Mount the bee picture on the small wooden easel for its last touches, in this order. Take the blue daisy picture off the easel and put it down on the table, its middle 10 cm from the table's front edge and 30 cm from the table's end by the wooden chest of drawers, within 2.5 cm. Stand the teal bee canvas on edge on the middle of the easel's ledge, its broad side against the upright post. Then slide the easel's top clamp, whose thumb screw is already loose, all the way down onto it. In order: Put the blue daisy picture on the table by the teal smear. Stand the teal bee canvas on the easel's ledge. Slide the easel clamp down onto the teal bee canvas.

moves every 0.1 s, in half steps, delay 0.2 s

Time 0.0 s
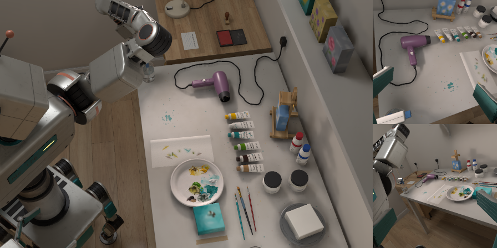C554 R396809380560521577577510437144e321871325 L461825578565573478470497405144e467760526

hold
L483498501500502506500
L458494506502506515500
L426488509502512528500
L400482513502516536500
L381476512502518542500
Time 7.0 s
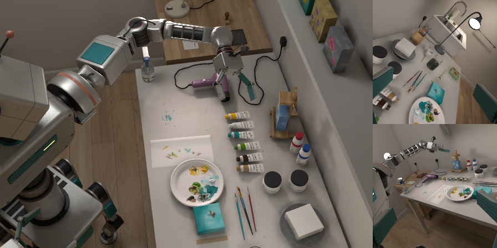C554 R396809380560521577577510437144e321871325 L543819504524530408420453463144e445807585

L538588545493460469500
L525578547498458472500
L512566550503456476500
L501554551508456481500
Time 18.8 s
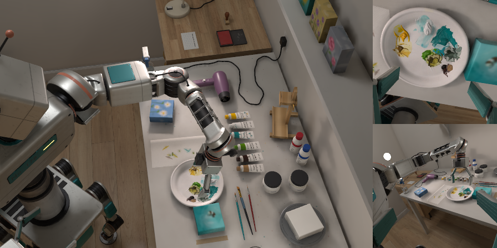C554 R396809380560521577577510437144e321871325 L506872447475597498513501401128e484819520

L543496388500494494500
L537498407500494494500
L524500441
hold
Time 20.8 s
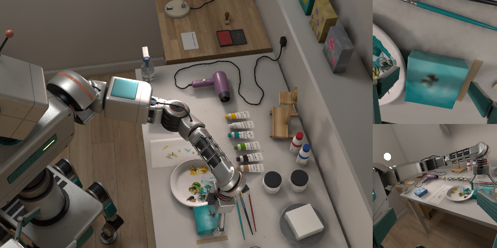C554 R396809380560521577577510437144e321871325 L516889421480598496518499402128e482828494

L500500500500500500460
L500500500500500500490
L500498500500500500490
L500486500500500500490
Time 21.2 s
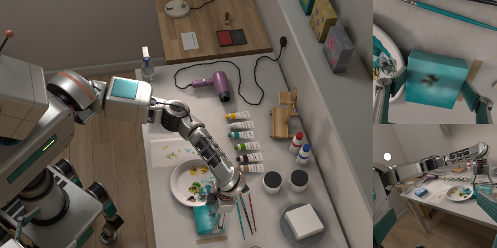C554 R396809380560521577577510437144e321871325 L516889421480598496518500402101e482828494

L500468500
L500444500
L500426500
L499420502
L500424500
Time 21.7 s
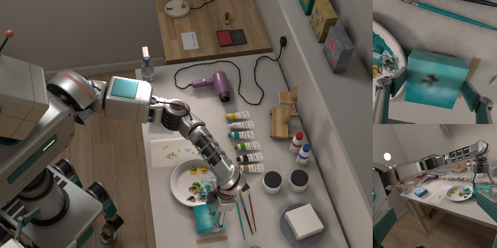C554 R396809380560521577577510437144e321871325 L516884421480598496518499402101e483826494

L499448502
hold
L500492500
hold
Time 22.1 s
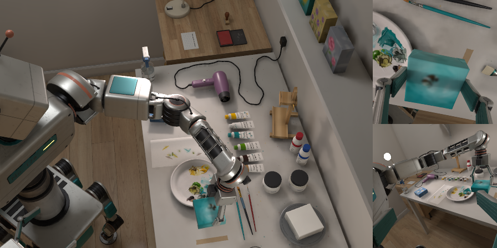C554 R396809380560521577577510437144e321871325 L516872421480598496518499402101e483819494

hold
hold
L507496525499502489500e507494538
L515490553501504477500
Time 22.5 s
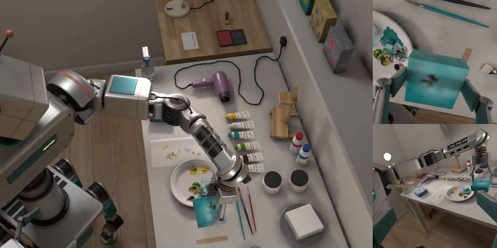C554 R396809380560521577577510437144e321871325 L516871421480598496518500402101e483818494

L526482585500506465500
L531478604500506458500
L533478612501506454500
L534476615504508453500
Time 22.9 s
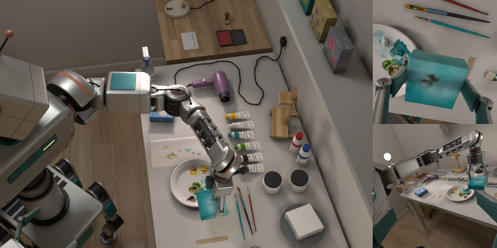C554 R396809380560521577577510437144e321871325 L519869430494600496516497401101e485818504

L535476617504508453500
L536474615504508453500
L540478617502508453500
L542480617502506453500
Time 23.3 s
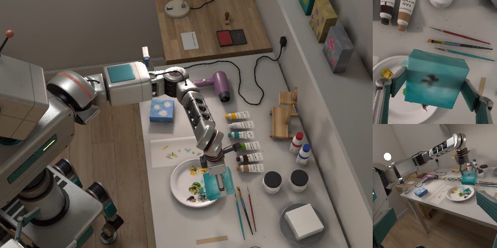C554 R396809380560521577577510437144e321871325 L525865449522598497510494401101e483818527

L545484618502506453500
L550486618502506453500
L554490619504508451500
L556492619504508451500
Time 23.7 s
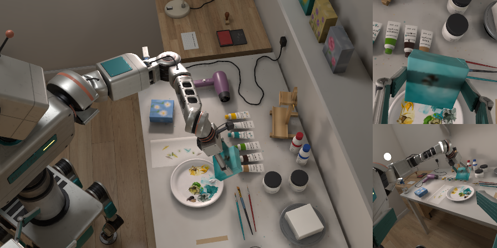C554 R396809380560521577577511437144e321871325 L532862469548588496505493400101e476819548

L559494621502508453500
L564496620502508453500
L570500622501506454500
L571504622502506453500
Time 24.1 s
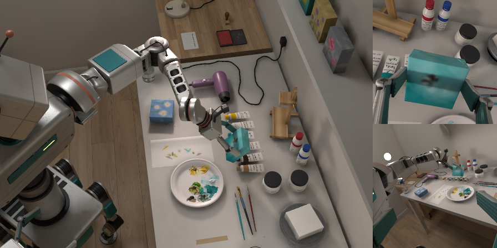C554 R396809380560521577577510437144e321871325 L543861492572569495498494400101e460816572

L575508623501506454500
L577510624501508454500
L578512622503508455500e459486531
L575512619503506457500
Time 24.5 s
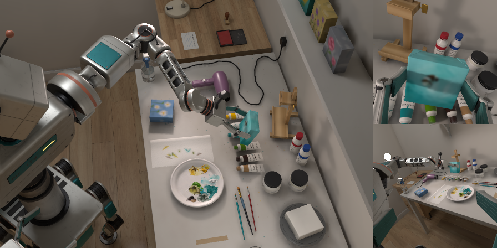C554 R396809380560521577577510437144e321871325 L554862510586550493494496400101e451812581

L567512608502506461500
L557512593502504467500
L538510562501504477500
hold
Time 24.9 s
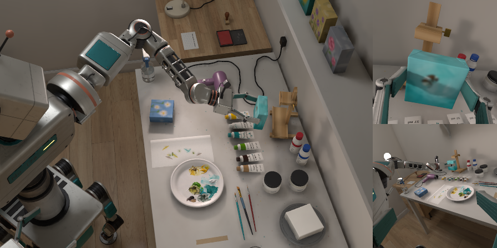C554 R396809380560521577577510437144e321871325 L566863529595528489489499401101e445810585

L505500510
hold
hold
hold
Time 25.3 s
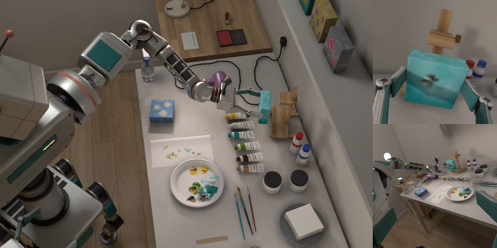C554 R396809380560521577577510437144e321871325 L570864535597521488488500401101e445811585

L521516498
L544530494502498499500
L565536493
L574530491
L576516492
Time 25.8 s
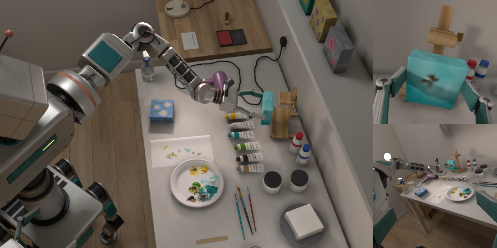C554 R396809380560521577577510437144e321871325 L574867534597521488488500401101e448812583

L574510491
L561512493
L544516494
L523518499
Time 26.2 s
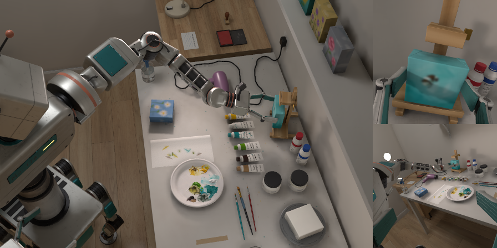C554 R396809380560521577577510437144e321871325 L587871533597521489488501401101e456818576

L511518499
L504514501
hold
hold
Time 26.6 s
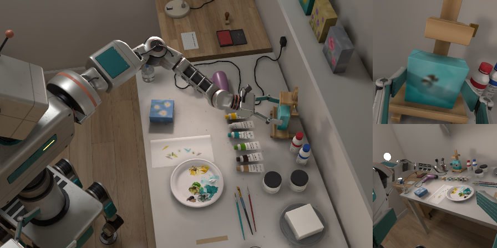C554 R396809380560521577577510437144e321871325 L591874532597521489488501401101e460821572

L500502500
hold
hold
L500502500500500500525
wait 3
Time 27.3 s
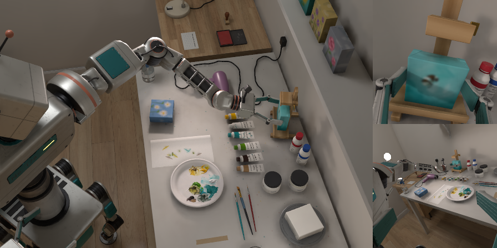C554 R396809380560521577577510437144e321871325 L591874532597520489489500401101e460822572

hold
hold
L487496500
L465490504
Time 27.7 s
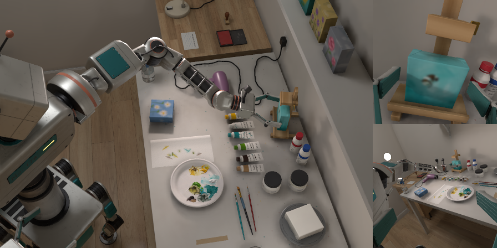C554 R396809380560521577577510437144e321871325 L591875532597521489489501401126e460822572

L446476506501500504473
L439460509501500511500
L450446506502500520460
L470440503503500526460
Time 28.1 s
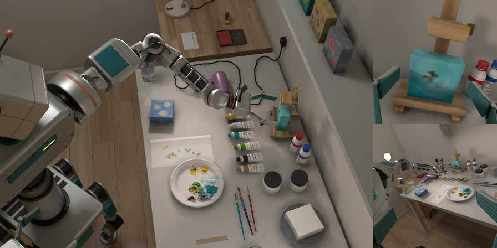C554 R396809380560521577577510437144e321871325 L585872533597522489489501401126e457819575

L488438498503500530470
L497438497503500530461
L499438496503500532500
L499436498503500532500
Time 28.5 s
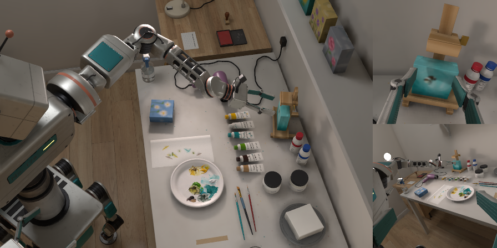C554 R396809380560521577577510437144e321871325 L580862534593535490490501401065e451813581

L499434498503500537472
L499424496504502541500
L502418494503502545470
L507418492502502547500
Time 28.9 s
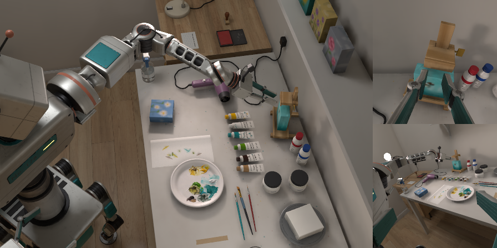C554 R396809380560521577577510437144e321871325 L580850534583555493490501400015e452811580

L517434491502500547500
L536460490503500545500e598500386
L553484491505500539500
L561502491505500533500
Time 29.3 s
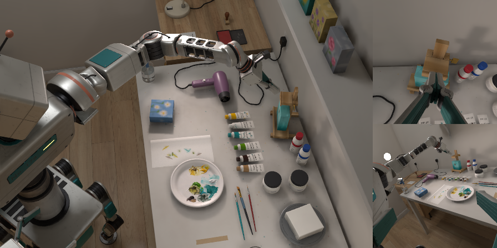C554 R396809380560521577577510437144e321871325 L583838533566575493489499401000e465813567

L557512492505498525500
L535512494504498514500
L517510499
hold
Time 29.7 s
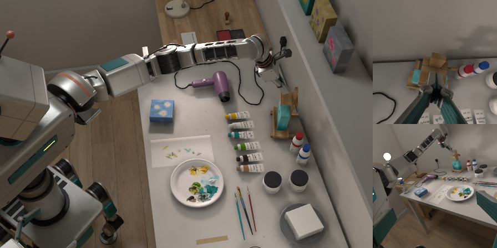C554 R396809380560521577577510437144e321872325 L592838532553585493489499401000e476810549

hold
hold
hold
hold
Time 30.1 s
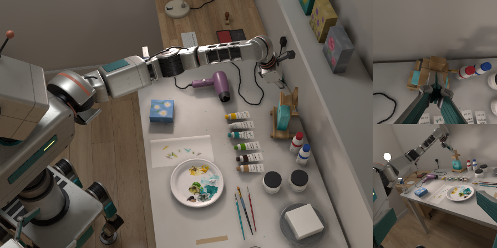C554 R396809380560521577577510437144e321871325 L593839531552585494489500401000e479808543

hold
L501500502
hold
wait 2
L500512500
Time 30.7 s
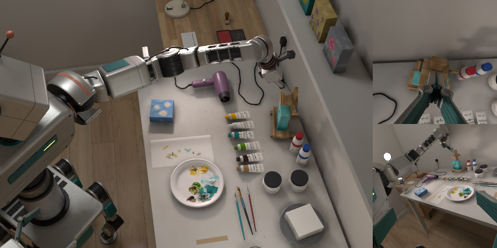C554 R396809380560521577577510437144e321872325 L593839532552585495489500401000e479809543

L499526502
L499542502499500502500
L498552501
L498556499
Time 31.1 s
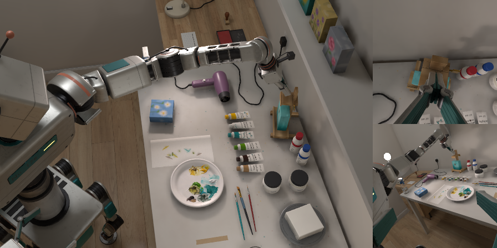C554 R396809380560521577577510437144e321872325 L593842532552585495490500401000e478810544

L498556499
L499554502
L500548500
L500540500
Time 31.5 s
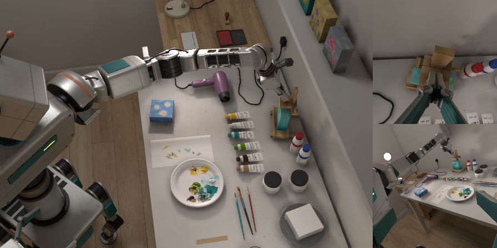C554 R396809380560521577577510437144e321871325 L593851532552585495490500401000e477814546

L498530499
hold
L500508500
L500508500
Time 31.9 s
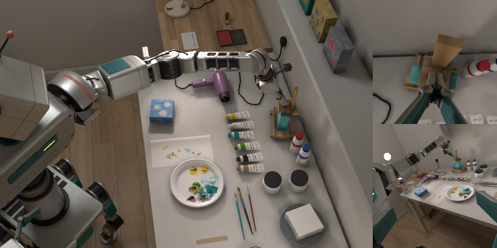C554 R396809380560521577577510437144e321871325 L593856532552585494490500401000e477816547

hold
hold
L496484501499500502510
L487462502499500502540
L465442504500500500540
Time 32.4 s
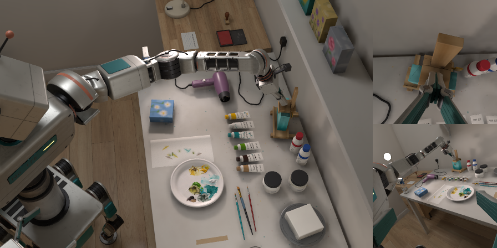C554 R396809380560521577577511437144e321872325 L592856532552585494489500401000e477817548

L444436506500500500540
L422448508500500500540
L412462509499500502540
L403470510499502502540
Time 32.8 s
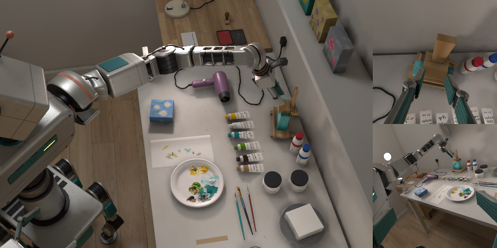C554 R396809380560521577577510437144e321871325 L586848533552585495490500401040e474815553

L400470511499502502540
L409474510499502502540
L427478507499500502540
L453486504499500502540
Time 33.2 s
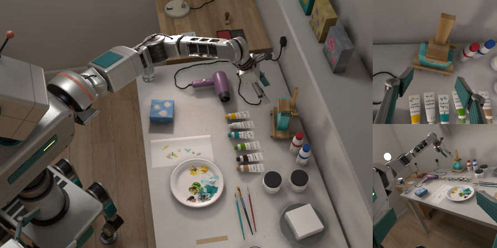C554 R396809380560521577577510437144e321872325 L571842534553585495489500401090e464813568

L477494501499500504521
hold
hold
hold
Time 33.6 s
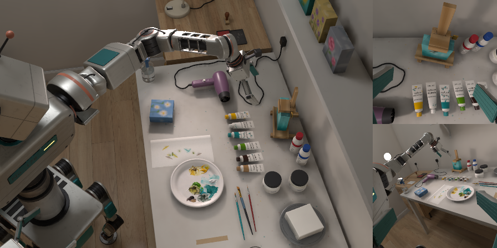C554 R396809380560521577577510437144e321872325 L563840535552585494490500401144e458811575

L500500500
hold
hold
hold
hold
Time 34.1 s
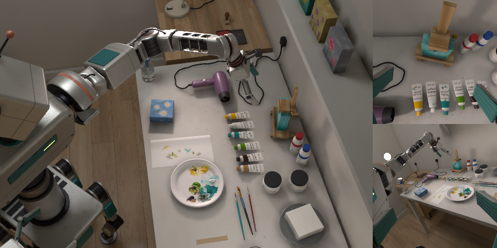C554 R396809380560521577577510437144e321871325 L563840535551586494489500401144e458811575

L501500498
hold
hold
hold
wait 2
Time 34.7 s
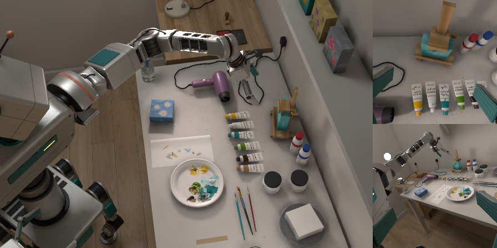C554 R396809380560521577577510437144e321872325 L563840535551586494489500401144e458812574

hold
hold
hold
hold
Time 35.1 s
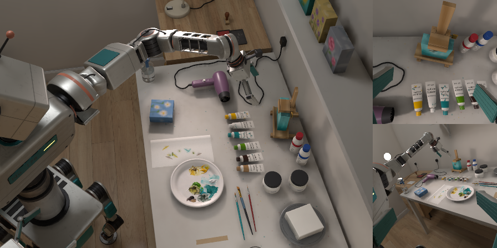C554 R396809380560521577577510437144e321872325 L563840535551586494489500401144e458812574

hold
hold
hold
hold
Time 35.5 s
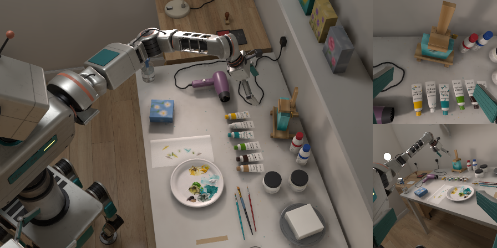C554 R396809380560521577577510437144e321872325 L563840535551586494489500401144e458812574

done
